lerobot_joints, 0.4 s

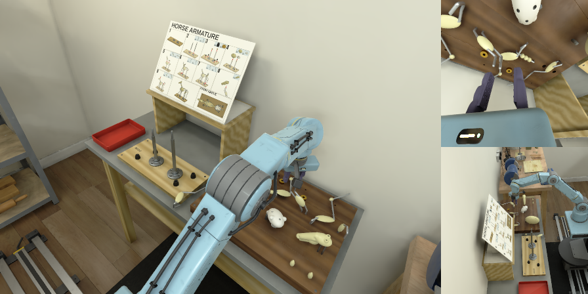R joints 8 40 9 65 -28 86 -70, 684 -21 136, 6 5 -100, -70 71 0, 36. Torso joints 462. Base. Camera 65 -192 714, 64 46 -61, 62 -78 6
{"j1.pos": 7.8, "j2.pos": 40.2, "j3.pos": 9.4, "j4.pos": 64.6, "j5.pos": -28.0, "j6.pos": 85.9, "j7.pos": -69.6, "grip.pos": 51, "t1.pos": 461.7, "forward.pos": 0.0, "left.pos": 0.0, "turn_left.pos": 0.0}

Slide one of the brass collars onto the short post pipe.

{"j1.pos": 6.4, "j2.pos": 53.6, "j3.pos": 6.0, "j4.pos": 38.4, "j5.pos": -37.1, "j6.pos": 105.5, "j7.pos": -80.8, "grip.pos": 51, "t1.pos": 461.6, "forward.pos": 0.1, "left.pos": 0.1, "turn_left.pos": 0.0}
